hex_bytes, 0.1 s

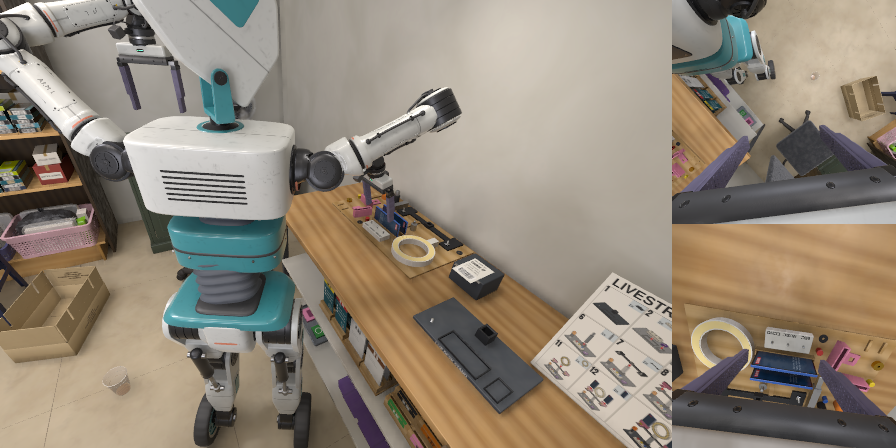R 205 593 995, 22 97 13, -51 0 86, 128. L -526 248 961, 0 100 0, -100 0 2, 128. Base. Camera 720, 3 56 83, 100 -6 0

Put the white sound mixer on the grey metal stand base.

7D7829824800800800000800800800800800800000800800800
